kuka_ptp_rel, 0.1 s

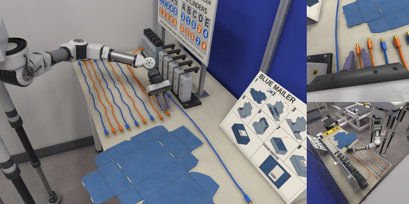R joints -51 78 95 85 64 57 60, 824 -81 31, 10 -70 -71, -99 -14 0, 22. Torso joints 649. Base. Camera 447 -968 847, 26 73 -63, 94 -33 0

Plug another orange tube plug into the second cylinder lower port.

PTP_REL {A1 0.48, A2 -0.40, A3 0.26, A4 -0.42, A5 0.26, A6 -0.39, A7 0.11}
